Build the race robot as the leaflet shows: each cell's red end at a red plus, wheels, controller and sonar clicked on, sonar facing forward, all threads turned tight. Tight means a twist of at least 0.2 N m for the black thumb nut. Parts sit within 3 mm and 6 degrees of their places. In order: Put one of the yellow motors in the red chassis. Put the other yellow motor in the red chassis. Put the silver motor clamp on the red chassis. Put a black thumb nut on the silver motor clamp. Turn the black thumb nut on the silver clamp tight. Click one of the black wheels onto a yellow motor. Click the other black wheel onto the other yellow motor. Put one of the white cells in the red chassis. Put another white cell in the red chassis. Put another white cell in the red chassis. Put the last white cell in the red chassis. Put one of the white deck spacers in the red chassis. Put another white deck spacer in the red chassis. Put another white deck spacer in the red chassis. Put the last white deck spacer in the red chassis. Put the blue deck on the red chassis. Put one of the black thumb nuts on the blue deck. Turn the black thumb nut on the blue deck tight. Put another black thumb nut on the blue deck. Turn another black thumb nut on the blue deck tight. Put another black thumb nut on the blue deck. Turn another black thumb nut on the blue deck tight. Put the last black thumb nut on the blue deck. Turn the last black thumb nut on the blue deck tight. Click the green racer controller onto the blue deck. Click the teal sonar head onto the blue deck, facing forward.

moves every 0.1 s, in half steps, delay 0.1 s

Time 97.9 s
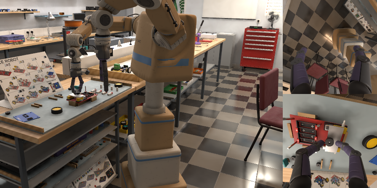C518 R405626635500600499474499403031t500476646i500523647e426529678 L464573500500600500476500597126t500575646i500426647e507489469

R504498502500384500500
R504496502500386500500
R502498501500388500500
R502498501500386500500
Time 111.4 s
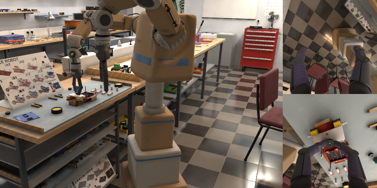C518 R405627636500600500446500584017t500483645i500516646e426524674 L464573500500600500476500597126t500575646i500426647e507489469

R502496501500620500500
R503496499500616500500
R503496499500618500500
R503496499500618500500
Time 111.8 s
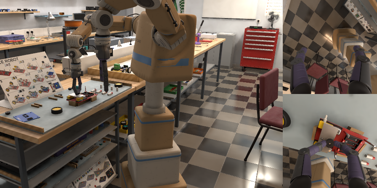C518 R405627636500600500527500596017t500483645i500516646e426529677 L464573500500600500476500597126t500575646i500426647e507489469

R502496501500618500500
R502496501500618500500e503512504
R502496501500620500500
R502496501500610500500
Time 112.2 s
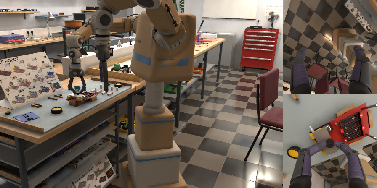C518 R405627636500600500589500546017t500483645i500516646e426533678 L464573500500600500476500597126t500575646i500426647e507489469

R502496501500592500500
R502496501500572500500
R502496501500554500500
R502496501500536500500
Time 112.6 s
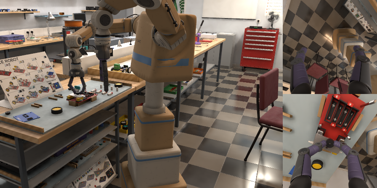C518 R405627636500600500598500481017t500483645i500516646e427536679 L464573500500600500476500597126t500575646i500426647e507489469

hold
R502496501499504502500
hold
hold
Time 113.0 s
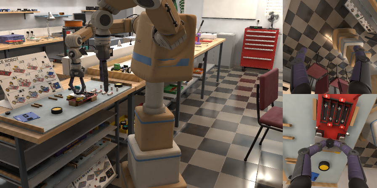C518 R405627636500600500594500465017t500483645i500516646e427536679 L464573500500600500476500597126t500575646i500426647e507489469

hold
R502496501500526500500e496486491
R502496501500550500500
R502496501500560500500
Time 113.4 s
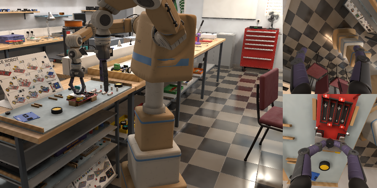C518 R405627636500600499592500460017t500483645i500516646e427536679 L464573500500600500476500597126t500575646i500426647e507489469

R502496501500556500500
R502496501500550500500
R502496501500546500500e498496495
R502496501500542500500
